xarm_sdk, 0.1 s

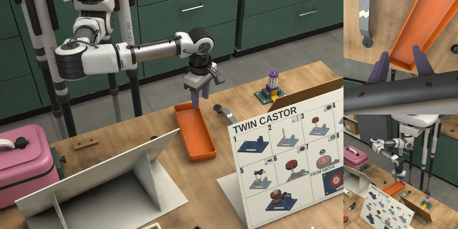R 652 161 111, 0 1 -100, 37 -93 -1, 44. Base. Camera 1541 -425 1055, -64 34 -69, 50 86 -3
arm.set_servo_cartesian([651.5, 161.3, 111.0, -179.4, -0.5, 22.0])
arm.set_gripper_position(338)
base.move(0.0, 0.0, 0.0)

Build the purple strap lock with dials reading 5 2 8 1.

arm.set_servo_cartesian([647.8, 96.5, 101.0, -179.9, 0.1, 24.0])
base.move(-0.1, -0.1, 0.0)
